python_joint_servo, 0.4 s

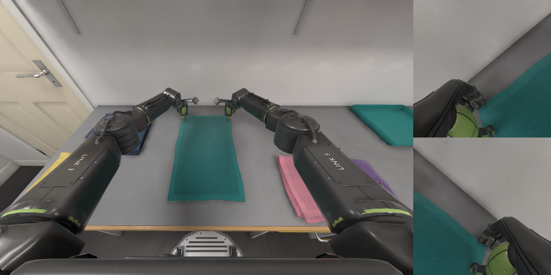R joints 79 7 -95 28 75 -42 26, 732 -125 823, 0 1 -100, 100 7 1, 38, tips 15 21 124, 21 73 126, 4 74 125, -12 74 121, -28 76 109. L joints 78 7 -90 28 70 -44 26, 733 128 824, 0 -1 -100, -100 6 -1, 38, tips 15 -20 124, 21 -73 125, 4 -73 125, -13 -74 122, -28 -76 109. Torso joints 388. Base. Head 0 49. Camera 104 0 1354, 66 0 -75, 0 -100 0
right.servo_j([1.378, 0.117, -1.661, 0.488, 1.313, -0.733, 0.453])
right.gripper.move(0.038)
right.move_thumb(0.015, 0.021, 0.124)
right.move_index(0.021, 0.073, 0.126)
right.move_middle(0.004, 0.074, 0.125)
right.move_ring(-0.012, 0.074, 0.121)
right.move_little(-0.028, 0.076, 0.109)
left.servo_j([1.359, 0.121, -1.567, 0.488, 1.224, -0.760, 0.455])
left.gripper.move(0.038)
left.move_thumb(0.015, -0.020, 0.124)
left.move_index(0.021, -0.073, 0.125)
left.move_middle(0.004, -0.073, 0.125)
left.move_ring(-0.013, -0.074, 0.122)
left.move_little(-0.028, -0.076, 0.109)
torso.move(0.388)
base.move(0.000, 0.000, 0.000)
head.move(-0.001, 0.849)

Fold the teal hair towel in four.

right.servo_j([1.357, 0.080, -1.646, 0.410, 1.325, -0.717, 0.412])
right.move_thumb(0.015, 0.020, 0.124)
right.move_middle(0.004, 0.074, 0.126)
left.servo_j([1.340, 0.084, -1.550, 0.410, 1.239, -0.736, 0.404])
left.move_index(0.021, -0.073, 0.126)
left.move_little(-0.028, -0.075, 0.109)
head.move(0.001, 0.849)
